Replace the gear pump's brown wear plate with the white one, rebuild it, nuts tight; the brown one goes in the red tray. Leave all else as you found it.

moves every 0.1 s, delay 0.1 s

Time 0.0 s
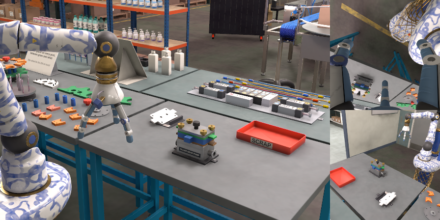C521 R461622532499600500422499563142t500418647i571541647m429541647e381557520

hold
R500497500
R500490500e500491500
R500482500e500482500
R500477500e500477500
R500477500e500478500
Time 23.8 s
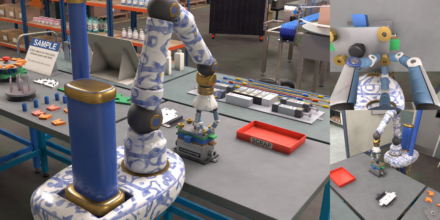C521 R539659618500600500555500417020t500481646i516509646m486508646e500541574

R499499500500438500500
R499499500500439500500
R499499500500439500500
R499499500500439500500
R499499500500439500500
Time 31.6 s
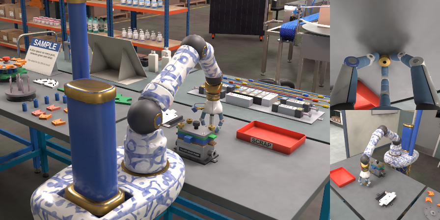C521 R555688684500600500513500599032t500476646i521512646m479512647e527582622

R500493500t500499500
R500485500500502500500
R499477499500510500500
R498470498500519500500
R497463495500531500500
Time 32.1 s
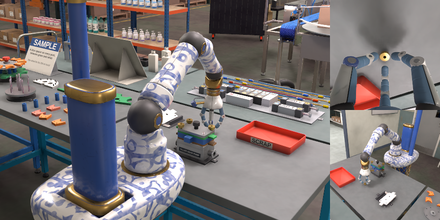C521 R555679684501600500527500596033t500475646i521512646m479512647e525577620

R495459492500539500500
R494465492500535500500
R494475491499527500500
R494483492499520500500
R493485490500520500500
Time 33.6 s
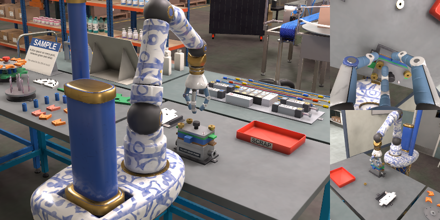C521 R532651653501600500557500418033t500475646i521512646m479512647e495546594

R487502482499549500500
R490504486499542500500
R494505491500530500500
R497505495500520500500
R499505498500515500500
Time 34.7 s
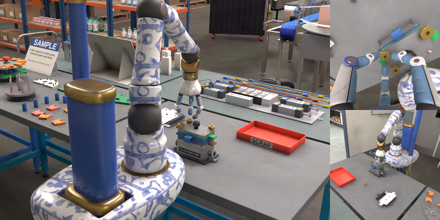C521 R527654646500600500481500402033t500475646i521512646m479512647e491545591

R501508499500507500500
R501512499
R501512499500502500500t500502500i498499500m503499500
R500508500t500505500i494496500m505497500
Ri495497500
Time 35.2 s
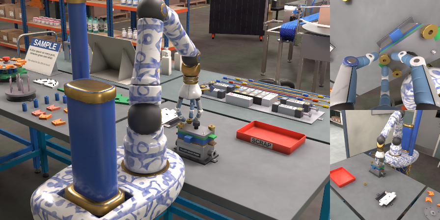C521 R528659646500600500475500403031t500476646i521512646m480512647e491546594

Rt500505500m505497500
Rt500505500i496498500m505497500
Rt500505500i500501500m501500499
Rt500507497i490495495m511494494
Rt500514492i481489488m520488487
R500500499500496500500t500520488i474484482m527484481
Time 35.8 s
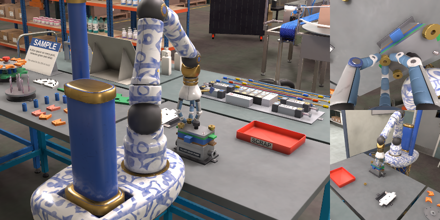C521 R527659646500600500475500403021t500482647i516510646m484510647e491546594

R500500500500475501500t500517491i478487486m523486485
R500499500500453501500t500513493i484489490m518489489
R500499500500442500500t500514493i483489490m518488489
R500499500500439500500t500516491i480487487m521487486
R500499500500439500500t500519490i478486486m523486485
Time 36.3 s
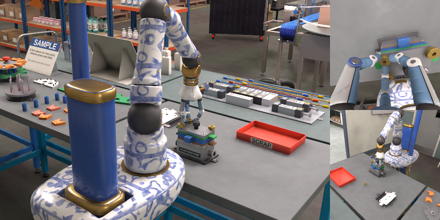C521 R527659646500600500540500408019t500482646i515509645m485509646e494546593

R500499500500439500500t500520489i477485484m524485483
R499499500500439500500
R499499500500439501500
R500499500500439501500
R499499500500439500500
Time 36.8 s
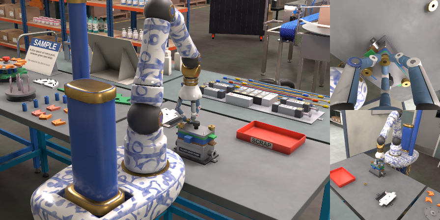C521 R528659646500600500600500495019t500483646i514509645m485509646e498545591

R499499500500439500500
R499499500500438500500
R499499500500438500500
R500499499500439500500
R500499499500439500500
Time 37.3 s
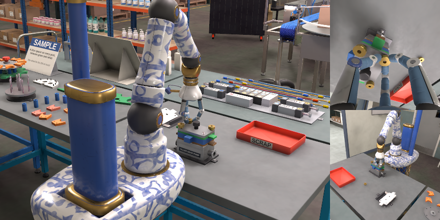C521 R528659646500600500548500588018t500483646i514509645m485509646e502545589

R500499500500439500500
R500499500500439500500
R500499500500439500500
R500499500500439500500
R499499500500439500500
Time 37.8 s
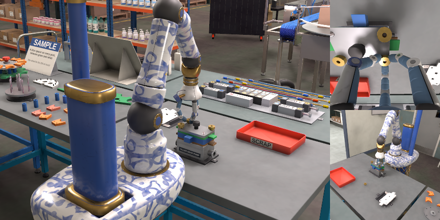C521 R528659646500600500443500582018t500483646i514509645m485509646e505545587

R499499500500439500500
R500499500500439500500i478484485m524485484
R500499500500439500500
R500499500500439500500
R500499500501439500500
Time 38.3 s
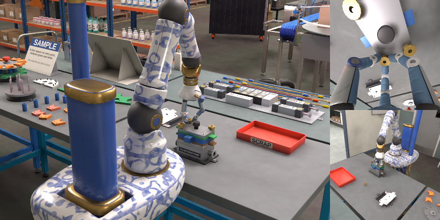C521 R528659646500600499401500486018t500482646i515509645m486509646e509546586

R499499500501442500500t500515492i483488489m518488489
R499499501500456500500t500505498i494496497m506496497
R500499501500473500500t500499500i500501500m499500500
R500499501500487501500t500499500i500501500m499501500
Rt500498500i501501500m498501500
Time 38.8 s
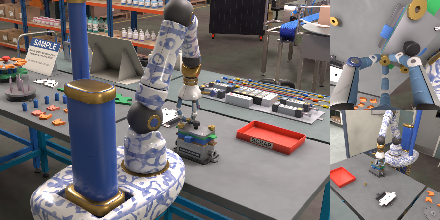C521 R528659646500600500439500420022t500481646i517510646m485510646e513546584

R499500500500500500500t500498500
hold
R500500500i500499499m499500500
R501500500500504500500
R501499500500525500500t500501500
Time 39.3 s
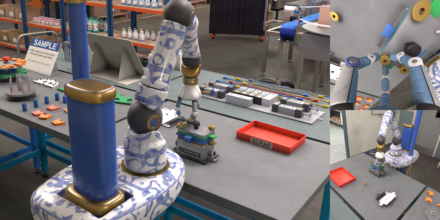C521 R527659646500600500440500420026t500479646i518511646m483511646e513546584

R501498500500547500500
R500497500500558500500
R500498499499561500500
R500498499499561500500
R500498500500561500500i500501500m499501500
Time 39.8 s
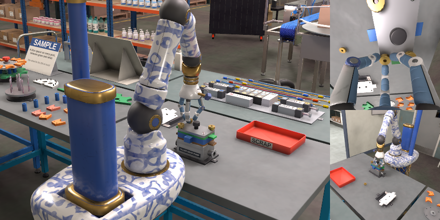C521 R528658646500600500400500497025t500479646i518510646m483511646e508545586

R501497500500561500500
R500497500499561500500
R500498500499561500500t500499500m499500500
R500498500500561500500t500498500i501501501m499500500
R500499500500561500500
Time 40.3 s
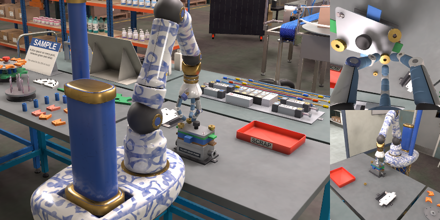C521 R528657646500600500452500588026t500479646i518511646m482511646e504545587

R500499500500561500500i502501501m499500500
R500500500500561500500
R501500499500561500500
R501500499500561500500
R500500500500561500500
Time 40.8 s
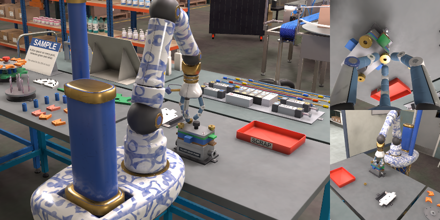C521 R528657646500600500558500582029t500477646i520512647m481511646e501545588

R500500500500561500500
R500500500500561500500
R500501500500561500500
R500501500500561500500
R500502500500561500500
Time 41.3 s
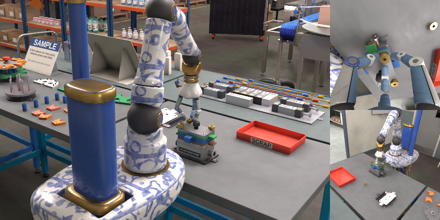C521 R528657646500600500599500485029t500477646i520512647m481511646e498545590

R500502500500561500500
R500502500500561500500
R500501500500561500500
R500502500500561500500
R500502499500558499500t500502500i498498500m502499500
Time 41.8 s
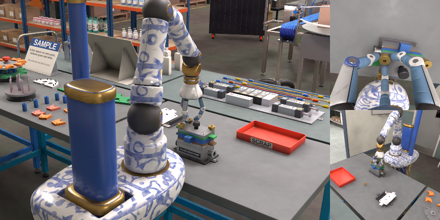C521 R528658646500600500531500405029t500477646i520512647m481511646e495545592

R500502499500544499500t500504500i496497500m504498500
R500501500500526500500
R500501500500505500500t500499500i495498500m504498500
R501501500499487500500t500502499i498499499m502498499
R500500500499466500500t500506497i493496496m507495496
